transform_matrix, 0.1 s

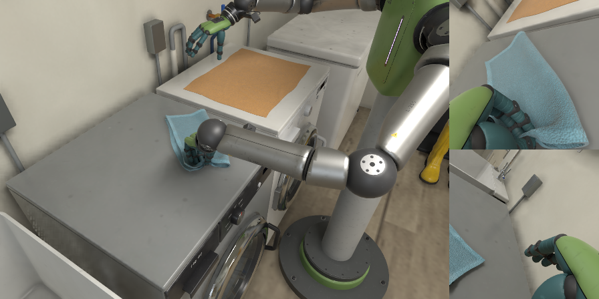R 642 -124 187, 28 18 -94, 73 60 33, 96, tips 15 -12 123, 21 106 124, 4 106 125, -13 107 122, -28 102 103. L 597 234 18, 3 -7 -100, -42 90 -8, 0, tips 16 -43 124, 22 -59 126, 5 -57 125, -13 -51 122, -28 -53 109. Camera 486 904 634, 6 -76 -65, -100 -9 1
right matrix: -0.625 0.731 0.276 0.642 0.780 0.599 0.179 -0.124 -0.034 0.327 -0.944 0.187; gripper: 0.096; thumb: 0.015 -0.012 0.123; index: 0.021 0.106 0.124; middle: 0.004 0.106 0.125; ring: -0.013 0.107 0.122; little: -0.028 0.102 0.103
left matrix: -0.905 -0.425 0.033 0.597 -0.426 0.902 -0.069 0.234 -0.001 -0.076 -0.997 0.018; gripper: 0.000; thumb: 0.016 -0.043 0.124; index: 0.022 -0.059 0.126; middle: 0.005 -0.057 0.125; ring: -0.013 -0.051 0.122; little: -0.028 -0.053 0.109

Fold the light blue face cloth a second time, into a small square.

right matrix: -0.625 0.731 0.276 0.643 0.780 0.599 0.179 -0.124 -0.034 0.327 -0.944 0.187; ring: -0.012 0.107 0.121
left matrix: -0.908 -0.418 0.023 0.595 -0.419 0.906 -0.062 0.233 0.005 -0.066 -0.998 0.011; thumb: 0.020 -0.079 0.101; index: 0.020 -0.035 0.115; middle: 0.005 -0.045 0.120
